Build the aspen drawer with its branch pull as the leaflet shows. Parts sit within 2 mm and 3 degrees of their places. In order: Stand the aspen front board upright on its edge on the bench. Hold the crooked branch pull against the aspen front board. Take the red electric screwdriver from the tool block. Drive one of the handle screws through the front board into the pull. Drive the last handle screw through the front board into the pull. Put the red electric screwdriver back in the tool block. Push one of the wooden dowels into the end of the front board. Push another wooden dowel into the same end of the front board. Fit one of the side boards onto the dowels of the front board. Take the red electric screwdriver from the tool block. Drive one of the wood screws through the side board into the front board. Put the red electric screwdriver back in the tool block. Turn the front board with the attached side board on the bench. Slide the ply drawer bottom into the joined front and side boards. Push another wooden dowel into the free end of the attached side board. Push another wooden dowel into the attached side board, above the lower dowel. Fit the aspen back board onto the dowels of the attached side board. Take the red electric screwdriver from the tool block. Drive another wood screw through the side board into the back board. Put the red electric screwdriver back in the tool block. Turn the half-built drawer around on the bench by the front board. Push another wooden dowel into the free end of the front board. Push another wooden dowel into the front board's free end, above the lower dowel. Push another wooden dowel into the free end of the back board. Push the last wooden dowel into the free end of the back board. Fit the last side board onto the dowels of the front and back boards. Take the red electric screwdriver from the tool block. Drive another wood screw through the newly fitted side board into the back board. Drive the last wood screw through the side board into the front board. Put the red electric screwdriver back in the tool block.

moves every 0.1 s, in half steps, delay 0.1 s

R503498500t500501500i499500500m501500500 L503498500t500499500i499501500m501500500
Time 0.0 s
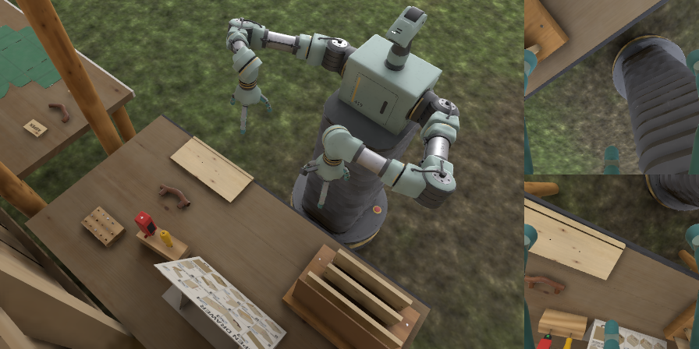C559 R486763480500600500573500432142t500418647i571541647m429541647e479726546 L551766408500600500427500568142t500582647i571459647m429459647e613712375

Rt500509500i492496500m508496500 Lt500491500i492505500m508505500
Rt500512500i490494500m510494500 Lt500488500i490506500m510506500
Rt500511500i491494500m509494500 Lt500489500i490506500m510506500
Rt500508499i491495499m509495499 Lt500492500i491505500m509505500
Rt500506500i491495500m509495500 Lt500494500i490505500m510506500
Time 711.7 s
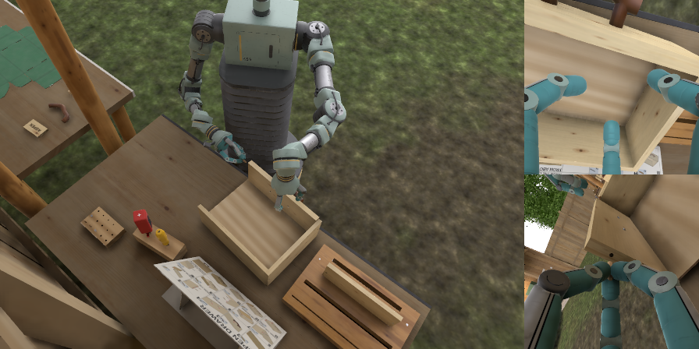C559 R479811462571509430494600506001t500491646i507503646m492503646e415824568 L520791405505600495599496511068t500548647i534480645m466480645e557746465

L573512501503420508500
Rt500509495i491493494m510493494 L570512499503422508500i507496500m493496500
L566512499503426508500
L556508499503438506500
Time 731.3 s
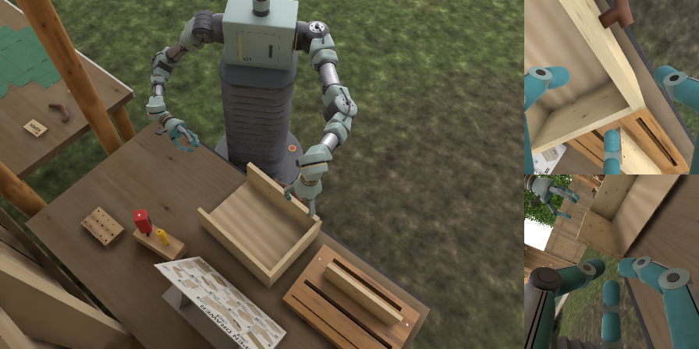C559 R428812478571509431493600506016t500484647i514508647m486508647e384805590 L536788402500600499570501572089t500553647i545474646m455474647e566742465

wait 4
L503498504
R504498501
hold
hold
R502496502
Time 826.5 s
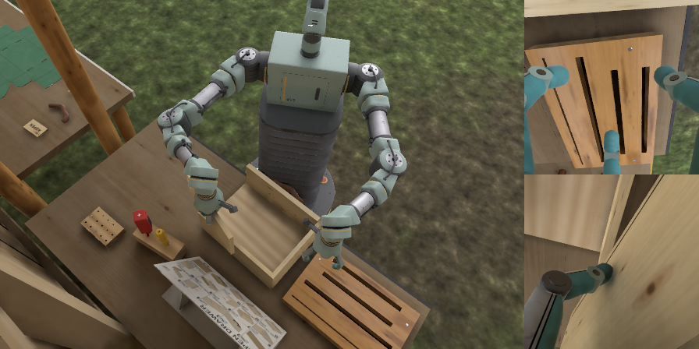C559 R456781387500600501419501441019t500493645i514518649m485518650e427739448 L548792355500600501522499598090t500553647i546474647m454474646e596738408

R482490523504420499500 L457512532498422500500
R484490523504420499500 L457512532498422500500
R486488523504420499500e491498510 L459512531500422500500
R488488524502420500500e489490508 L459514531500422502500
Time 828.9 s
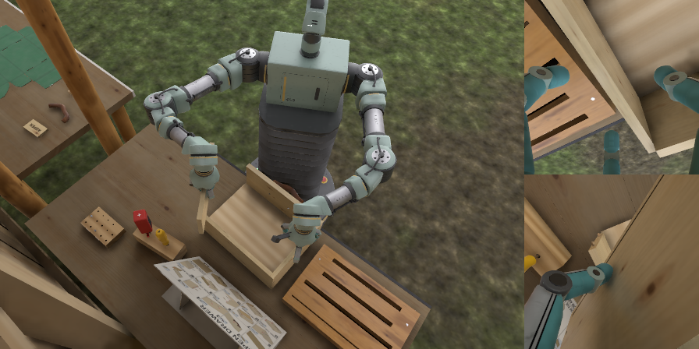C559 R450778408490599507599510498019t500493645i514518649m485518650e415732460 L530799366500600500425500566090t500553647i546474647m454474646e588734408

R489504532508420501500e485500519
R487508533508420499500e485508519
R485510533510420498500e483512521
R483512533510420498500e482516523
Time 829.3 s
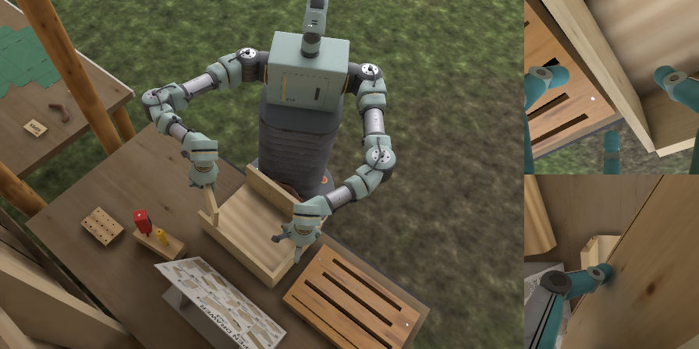C559 R448779412487599506592509538019t500493645i514518649m485518650e413732463 L530798366500600500425500566090t500553647i546474647m454474646e588734408

R483514533510420498500
R483518533510420498500
R485526533510420498500e484532523
R485530533510420496500e481534530
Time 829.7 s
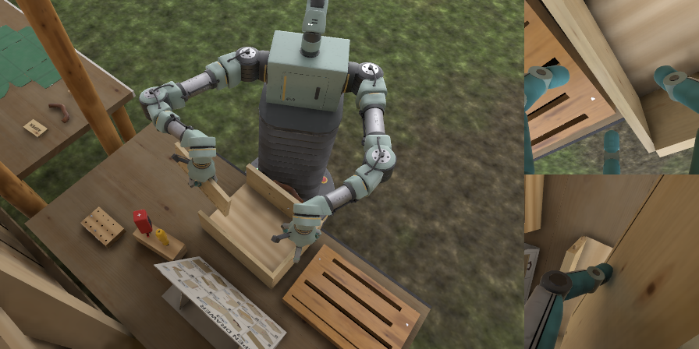C559 R445782417486599506569505572019t500493645i514518649m485518650e410735467 L530798366500600500425500566090t500553647i546474647m454474646e588734408

R487532533510420496500
R489536532509420494500
R495538531507420493500
R501546530507422493500
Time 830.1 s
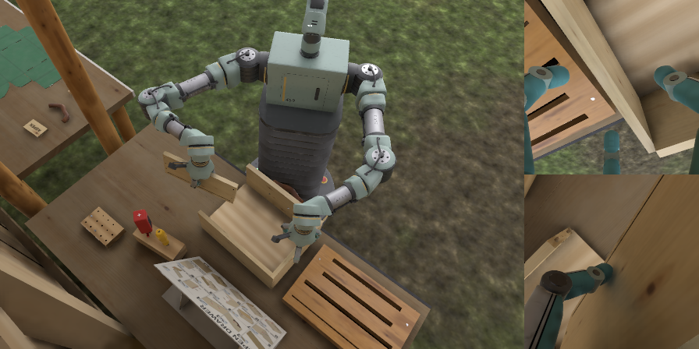C559 R443788422486599505534500594019t500493645i514518649m485518650e407740472 L530798366500600500425500566090t500553647i546474647m454474646e588735408

R507550531507422491500
R515556530507420491500
R519558529505420491500
R527562528504420489500
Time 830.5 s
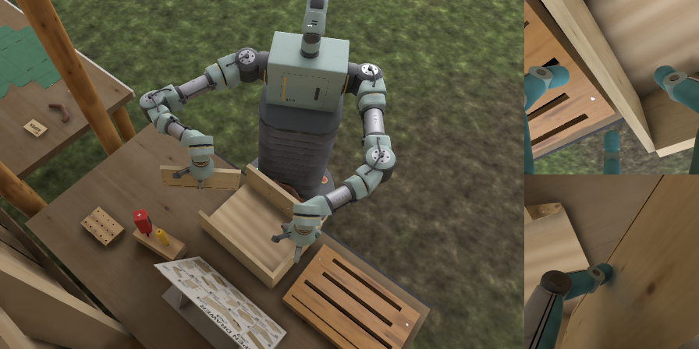C559 R443796426489599503494496600019t500493645i514518649m485518650e405749476 L530798366500600500425500566090t500553647i546474647m454474646e588734408

R533566527502420489500e510586523
R543570527502422487500e518592519
R549572526500422488500
R550570522500428488500
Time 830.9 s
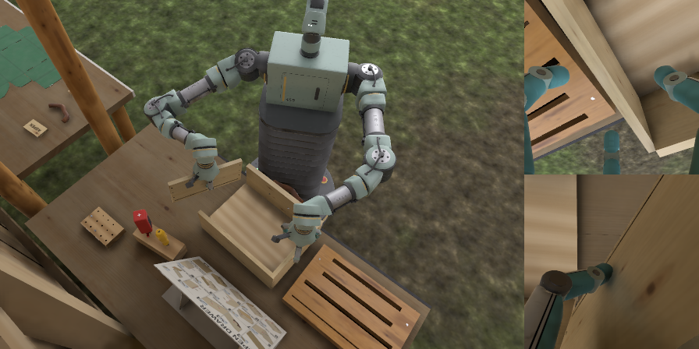C559 R448807429494600501454496589019t500493645i514518649m485518650e406761480 L530798366500600500425500566090t500553647i546474647m454474646e588734408

R548568518498436488500
R542560509499454492500
R535554500499470494500
R529546493
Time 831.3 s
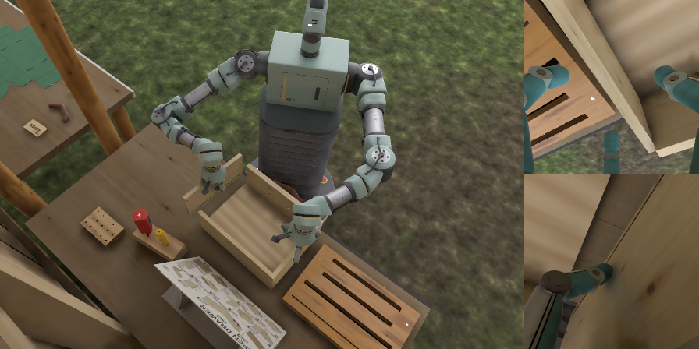C559 R455817432500600499428500570019t500493645i514518649m485518650e409773483 L530798366500600500425500566090t500553647i546474647m454474646e588734408

R524540488
R518532489
R515524491
hold
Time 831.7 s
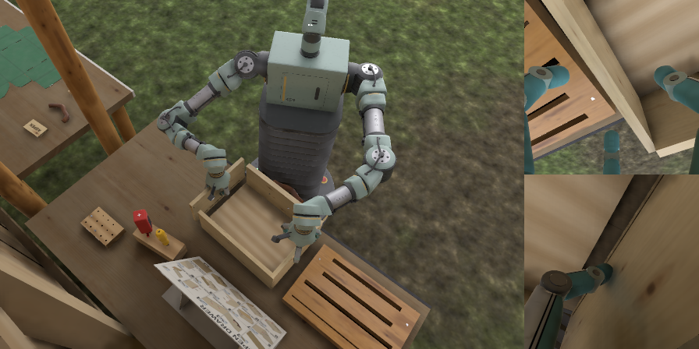C559 R458824430501600500425501567019t500493645i514518649m485518650e413780482 L530798366500600500425500566090t500553647i546474647m454474646e588734408

hold
hold
hold
L506510499t500496500i497502500m504502500
L510528496498502500500t500488500i490506500m511506500
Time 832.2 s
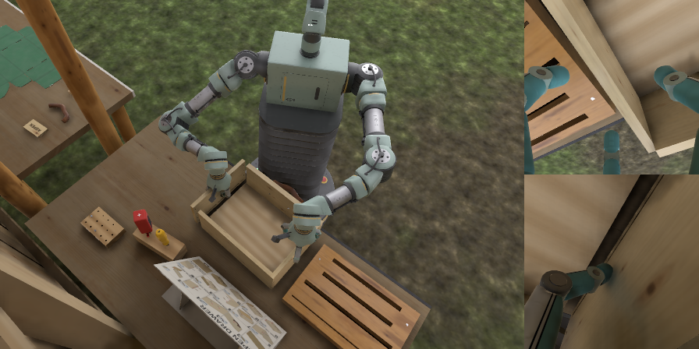C559 R459826429501600499426501567019t500493645i514518649m485518650e414782482 L530798366500600500425500566090t500553647i546474647m454474646e588734408

L511560494
L511588494t500488500i490506500m510506500
L509610494t500488500i489506500m510506500
L506620499t500488500i489506500m510506500
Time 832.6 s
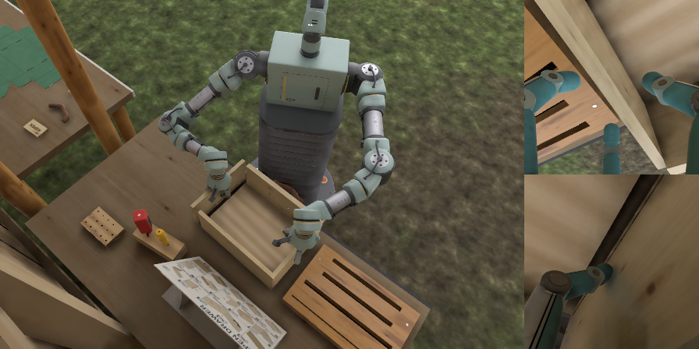C559 R459826429501600499426501567019t500493645i514518649m485518650e414782482 L531807365500600500426500567064t500540647i535480647m465480647e588739408

L504610501t500487500i489506500m510506500
L503592504t500487500i489507500m510506500
L503568504t500487500i489507500m510506500
L503548504t500487500i488507500m511506500
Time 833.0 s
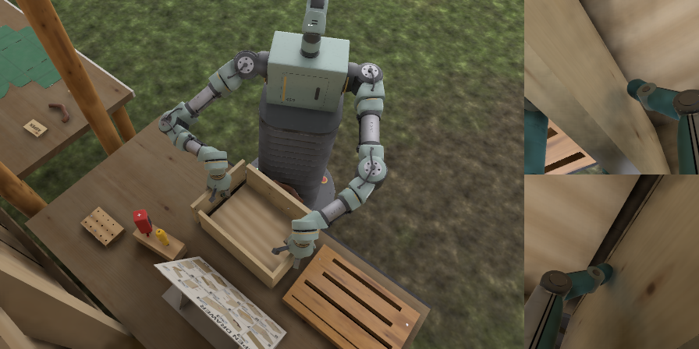C559 R459826429501600499426501567019t500493645i514518649m485518650e414782482 L531824365500600500426500567035t500524647i523487647m477487647e586750409

L502534502t500494500i489506500m511506500
L504528501t500500499i494503499m505503500
L504524501t500496498m501501499
L504524501t500477489i480513486m518512487
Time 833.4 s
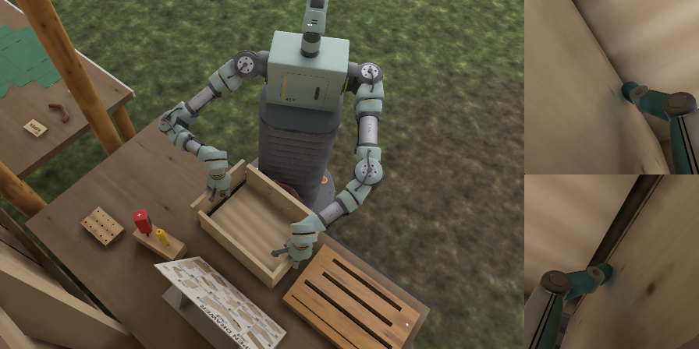C559 R459826429501600499426501567019t500493645i514518649m485518650e414782482 L531829365500600499426500567018t500520648i512492647m486491647e585754409

L505526503t500463476i465522467m534521468
L505528503t500454461i457527443m543526446
Lt500456463i464526451m537525454
L507528503t500457465i465525454m535525457
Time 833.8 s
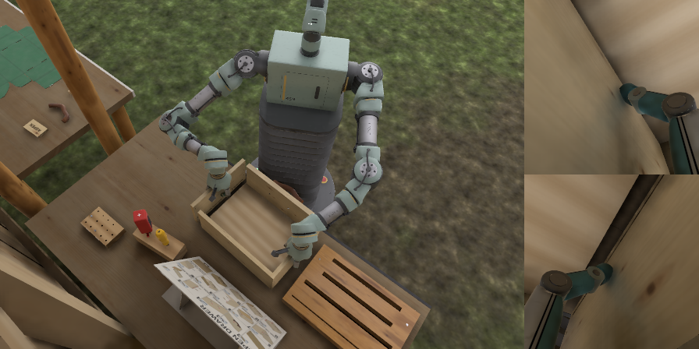C559 R459825430501600499426501567019t500493645i514518649m485518650e414782482 L531829365499600499426500567007t500517647i504493643m494492642e584755410

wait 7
R504498497
R505500495
R509502492
R510504490
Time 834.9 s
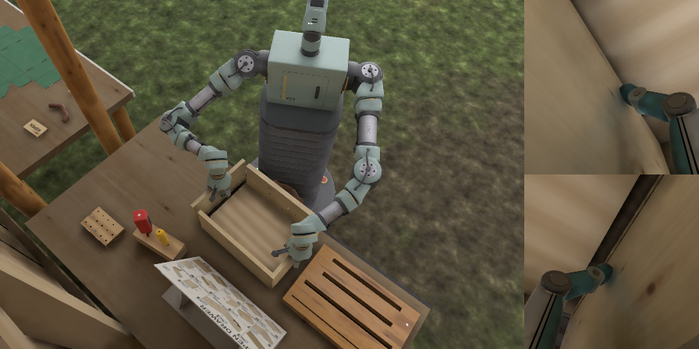C559 R459826429501600499426501567019t500493645i514518649m485518650e415782481 L531829365499600499426500567007t500517647i504493643m494492642e584755410

R510504490
R510504490500500498500
R509502492
R507500495
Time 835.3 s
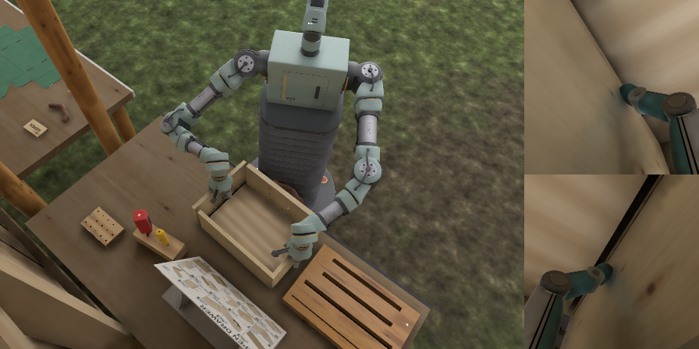C559 R460827428501600499426501567019t500493645i514518649m485518650e416783480 L531829365499600499426500567007t500517647i504493643m494492642e584755410

R505498495
hold
hold
hold
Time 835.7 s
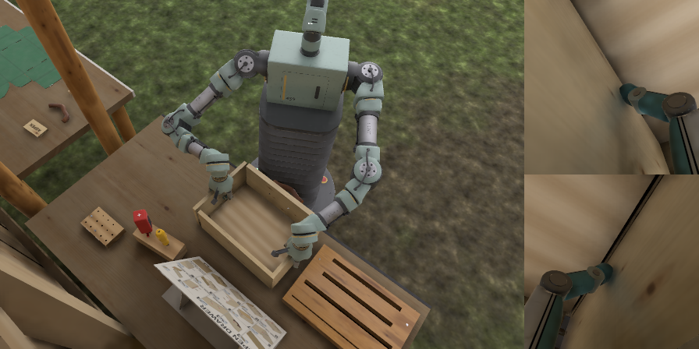C559 R461827427502600499426502567019t500493645i514518649m485518650e417784480 L531829365499600499426500567007t500517647i504493643m494492642e584755410

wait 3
R502498498e506508499
R501498496
hold
hold
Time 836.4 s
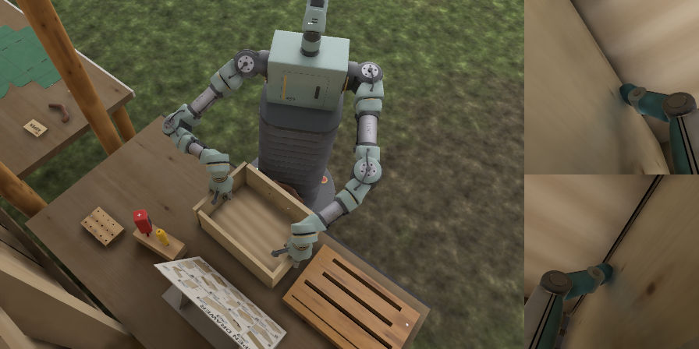C559 R461827427502600499426502567019t500493645i514518649m485518650e417785480 L531829365499600499426500567007t500517647i504492643m494492642e584755410

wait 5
R504498501500498502500
R506496499
hold
R507496495
